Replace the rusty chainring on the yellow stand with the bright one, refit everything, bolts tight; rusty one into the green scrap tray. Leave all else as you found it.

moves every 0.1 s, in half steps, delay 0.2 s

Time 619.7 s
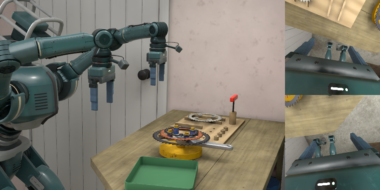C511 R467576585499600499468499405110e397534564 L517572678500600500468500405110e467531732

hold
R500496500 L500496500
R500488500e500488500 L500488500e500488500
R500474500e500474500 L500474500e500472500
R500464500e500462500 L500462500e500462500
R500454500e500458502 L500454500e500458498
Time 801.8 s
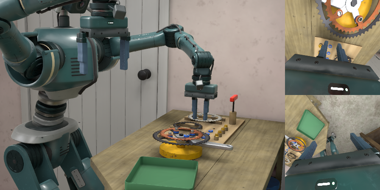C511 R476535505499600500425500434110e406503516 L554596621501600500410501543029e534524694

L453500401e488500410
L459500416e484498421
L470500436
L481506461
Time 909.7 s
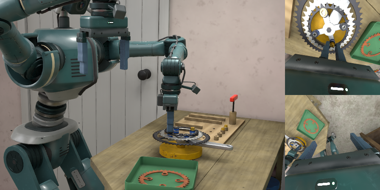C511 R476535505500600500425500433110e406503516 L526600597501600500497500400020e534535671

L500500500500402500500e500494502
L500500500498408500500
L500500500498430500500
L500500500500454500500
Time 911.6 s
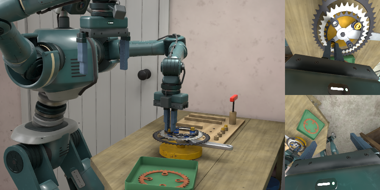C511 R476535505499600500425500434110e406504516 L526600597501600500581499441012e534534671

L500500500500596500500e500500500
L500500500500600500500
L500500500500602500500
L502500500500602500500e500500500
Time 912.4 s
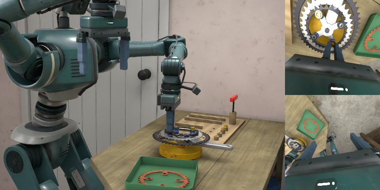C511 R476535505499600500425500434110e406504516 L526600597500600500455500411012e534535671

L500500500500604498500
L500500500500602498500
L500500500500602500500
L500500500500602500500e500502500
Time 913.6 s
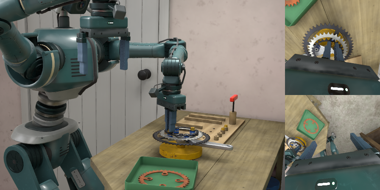C511 R476535505499600500425500434110e406503516 L526600597500600500468500595012e534537671

L500500500500604500500
L500500500500604500500
L500500500500602500500
L500500500500602500500e500498500
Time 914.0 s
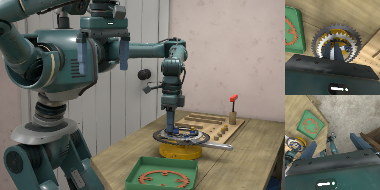C511 R476535505499600500425500434110e406504516 L526600597500600500544500590012e534538671

L500500500500600500500
L500500500500592500500
L500500500500570500500
L500500500500546500510
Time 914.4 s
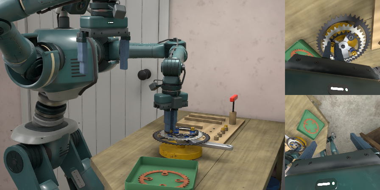C511 R476535505499600500425500434110e406503516 L526600597500600500594500535012e534538671

L500500500500522500508
hold
hold
L500500500500498500500
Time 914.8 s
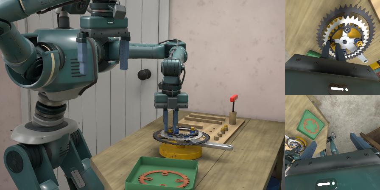C511 R476535505499600500425500434110e406503516 L526600597500600500600500506020e534539671

L500500500500486500500e500490502
L500500500500466500500
L500500500500440500500
L500500500500416500500
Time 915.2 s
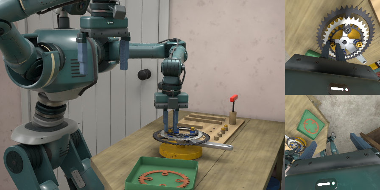C511 R476536505499600500425500434110e406504516 L526600597501600500599499515020e534538671

L500500500500404500500
L500500500500400500500e500496500
L500500500500398500500
L500500500500398500500
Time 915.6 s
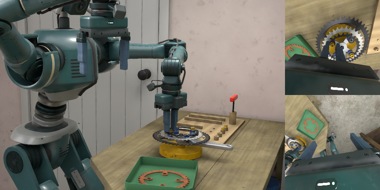C511 R476535505499600500425500433110e406504516 L526600597500600500571500571020e534538671

L500500500500398500500e500498500
L500500500500396500500
L500500500500396500500
L500500500500398500500e500492502
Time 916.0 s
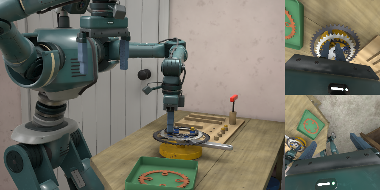C511 R476535505500600500425500434110e406503516 L526600597500600500491500600020e534537671

L500500500500398500500
L498500500500398500500
L500500500500398500500
L502500500500398500500e500496500
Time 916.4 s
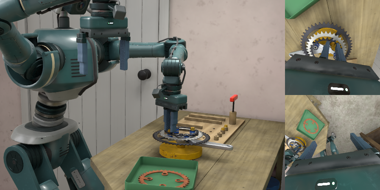C511 R476535505499600500425500434110e406504516 L526600597500600500424500564020e534537671

L500500500500398500500
L500500500500398500500
L500500500500398500500e499492496
L500500500500396500500
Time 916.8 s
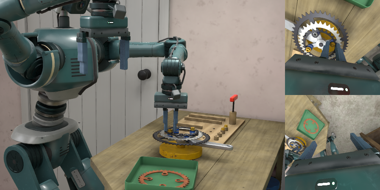C511 R476535505499600500425500434110e406503516 L526600597500600500400500492020e534537671

L500498500500396500500
L500500500500398502500
L500500500500398502500e500496500
L500500500500398500500
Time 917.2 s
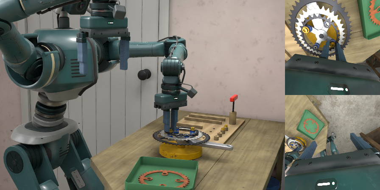C511 R476535505499600500425500434110e406504516 L526600597500600500435500424020e534536671

L500500500500398500500
L500502500500398500500e499496496
L500500500500398500500
L500498500500398500500
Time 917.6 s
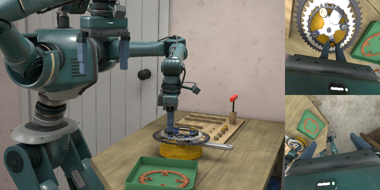C511 R476536505499600500425500434110e406504516 L526600597500600500507500400020e534535671

L500498500500400500500e500490502
L500500500500406500500
L500500500500430500500
L500502500500456500500
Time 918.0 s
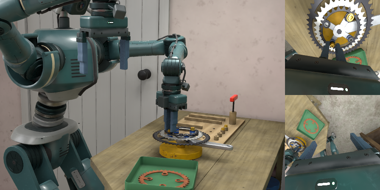C511 R476535505500600500425500433110e406503516 L526600597500600500573500431020e534533671

L500502500500478500500
hold
hold
hold
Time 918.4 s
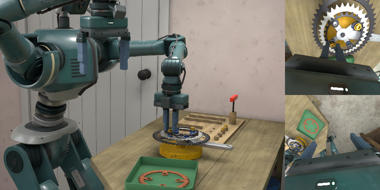C511 R476535505499600500425500434110e406504516 L526600597500600500586500448020e534533671

L500500500500500500480
hold
hold
hold
L500500500500508500500
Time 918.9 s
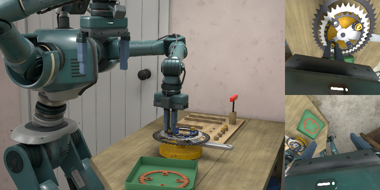C511 R476535505499600500425500434110e406504516 L526600597500600500586500448012e534533671

L500500500500522500500
L500500500500546500500
L500500500500574500500
L500500500500592500500e500500500
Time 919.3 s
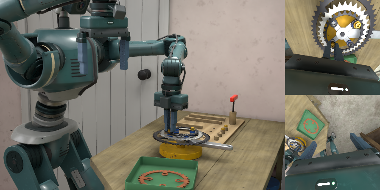C511 R476535505499600500425500434110e406504516 L526600597500600500574500433012e534534671

L500500500500598500500
L500500500500600500500
L500500500500602500500e500502500
L500500500500602500500
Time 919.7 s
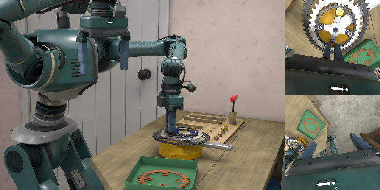C511 R476535505499600500425500434110e406503516 L526600597500600500511500401012e534535671

L500500500500602500500
L500500500500604500500e500502500
L500500500500604500500
L500500500500602500500
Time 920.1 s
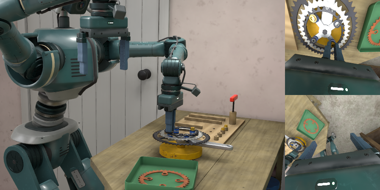C511 R476535505499600500425500434110e406503516 L526600597500600500438500421012e534535671

L500500500500602500500e500502500
L500500500500602500500
L500500500500602500500
L500500500500602500500e500500500
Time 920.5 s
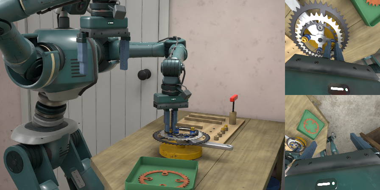C511 R476535505499600500425500434110e406504516 L526600597500600500401500487012e534536671

L500500500500602500500
L500500500500604500500
L500500500500604500500e500500500
L500500500500602500500
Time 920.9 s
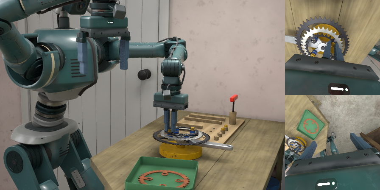C511 R476535505499600500425500434110e406504516 L526600597500600500415500553012e534537671

L500500500500602500500
L500500500500602500500
L500500500500602500500e500500500
L500500500500602500500
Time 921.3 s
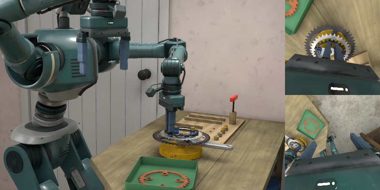C511 R476535505499600500425500434110e406504516 L526600597500600500486500599012e534538671

L500500500500602500500
L500500500500602500500e500500500
L500500500500604500500
L500500500500602500500
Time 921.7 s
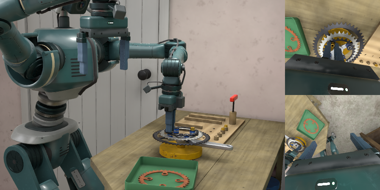C511 R476535505499600500425500434110e406503516 L526600597500600500559500580012e534538671

Re500500502 L500500500500598500500e500498498
L500500500500582500500
L500500500500558500500
L500500500500532500510
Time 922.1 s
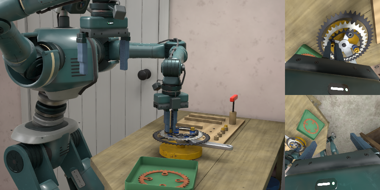C511 R476536505499600500425500434110e406503516 L526601597500600500596500528012e534538671

L500500500500512500508
hold
L500500500500500500500
hold
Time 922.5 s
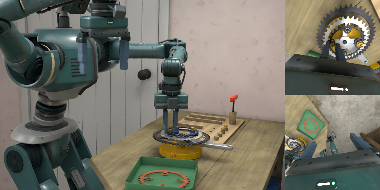C511 R476535505499600500425500434110e406503516 L526601597500600500600500507020e534538671

hold
L504490503500496500500
L509480507500490500500
L523476523500470500500
L541480540500446500503
L561488559500422500500e506486557
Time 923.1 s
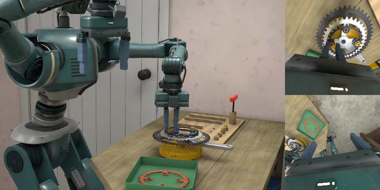C511 R476535505499600500425500434110e406503516 L527598598500600500599500511020e534537672

L573496570500406500500
L579498577500396500500
L580498579500392500500
L582500580502392500500e496496564
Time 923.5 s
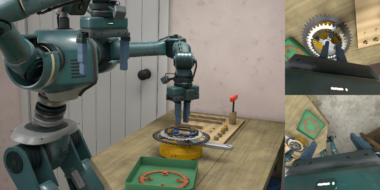C511 R476535505499600500425500434110e406504517 L541595612500600500572500569023e536535689

L582502580502394500500e495498554
L582500578500394500500e494498548
L582502580500392500500e492500543
L580500579502392498500e494502533
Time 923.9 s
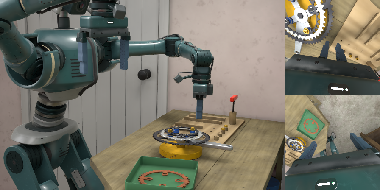C511 R476535505499600500425500434110e406503516 L559595630500600500499500600023e534535702

L579502575502398498500e492502529
L568514564500412498500e496506518
L554530552500430500500e499512508
L534550535500454500500
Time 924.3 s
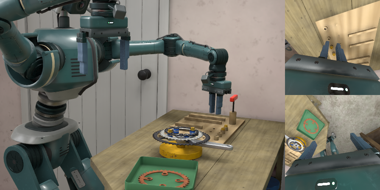C511 R476535505499600500425500434110e406503516 L576596648500600500428500569023e533536708

L520562519500474498500
L509552507500488498500
L502534500
L498516498
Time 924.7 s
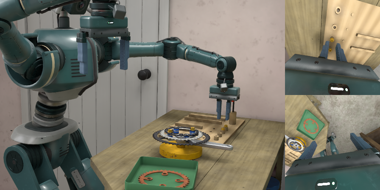C511 R476535505499600500425500434110e406503516 L583607654500600501410500543023e533541708

hold
hold
hold
L500508500500500500497
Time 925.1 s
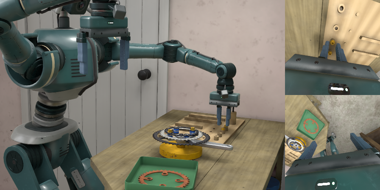C511 R476535505499600500425500434110e406503516 L583610654501600500410500543023e533542708

L500516500
L500520500
L500518500
hold
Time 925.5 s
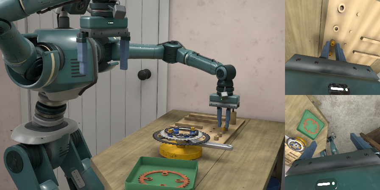C511 R476535505499600500425500434110e406503516 L583613654501600500410500543020e533543708

L500502500
L500500500502500500490
hold
hold
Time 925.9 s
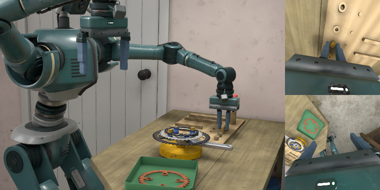C511 R476535505499600500425500434110e406503516 L583614654501600501410500543019e533544708

L500500500500500500496
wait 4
L500490500
L500478500
L500464500
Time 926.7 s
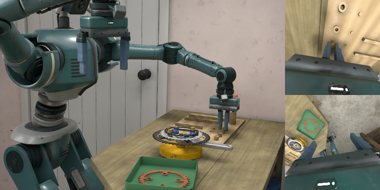C511 R476535505499600500425500434110e406503516 L583614654500600501410500543012e533544707

L500452500
L498438500500496502500e497468504
L495430495500488500500
L480440483500466500500
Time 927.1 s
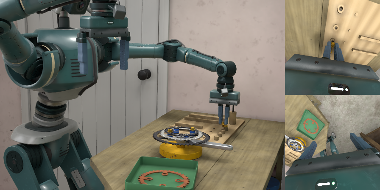C511 R476535505499600500425500434110e406503516 L583605654500600501409500543012e533539708

L464458471500440500500
L451478459500416500500
L444492452500402500500e501490492
L440498450500396500500e502488488
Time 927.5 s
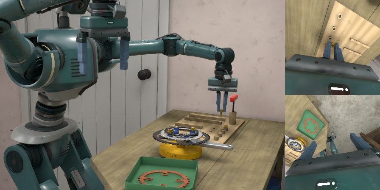C511 R476535505499600500425500434110e406503516 L579594651500600501402500518012e533535709

L440500450500394500500e505492480
L440500450500394500500e505496478
L440502450498394500500e505494474
L440502452498394500500e503490476
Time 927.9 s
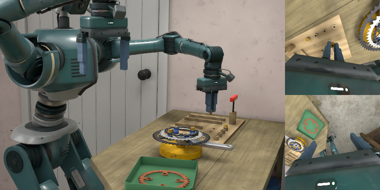C511 R476535505499600500425500434110e406503516 L564593638501600501423501437012e534533705

L440500452500394502500e504490470
L440498450500394502500e504492466
L440500450500394500500e503490462
L440500452500394500500
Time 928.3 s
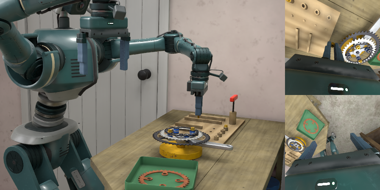C511 R476535505499600500425500434110e406503516 L551593627500600501491501400012e535531698

L442500452500396500500
L448498455498406498500
L456500464500420500500
L471504476500444500500
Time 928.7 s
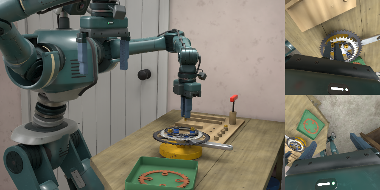C511 R476535505499600500425500434110e406504516 L538593616500600501564501423012e535529689

L484508486500468500500
L493506495498486500500
hold
L500500500
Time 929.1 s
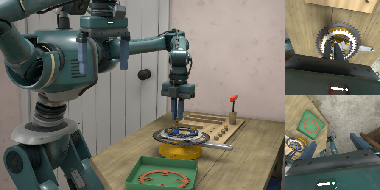C511 R476535505499600500425500434110e406504516 L533594611500600501587500450012e535529685

hold
Re496492497
L500506500
L500514500500498500500
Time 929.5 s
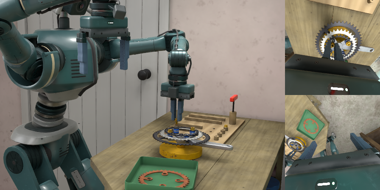C511 R476535505499600500425500434110e406503516 L533594611500600500587500452012e535529685

L500516500500496500500
L502510500
L500508500
L500506500
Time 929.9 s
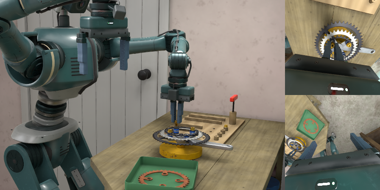C511 R476536505499600500425500434110e406503516 L533597611500600500588500453012e535530685

L500506500
L500508500
L500510500
L500510500
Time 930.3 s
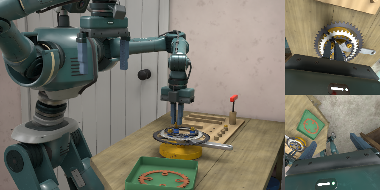C511 R476535505499600500425500434110e406503516 L533598611500600500588500453012e535530685

L500506500
hold
hold
L500500498500514500500
